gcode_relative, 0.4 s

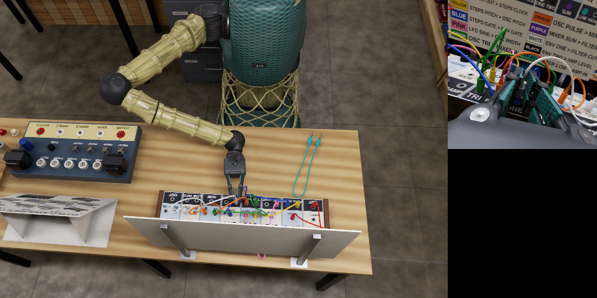R 793 -64 934, 100 10 -1, 10 -100 0, 12. Base. Camera 1233 19 2160, -46 -10 -88, -8 99 -7

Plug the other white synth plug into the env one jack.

G91 G1 X-0.4 Y0.0 Z-9.9 A0.0 B0.0 C0.0 S0.0
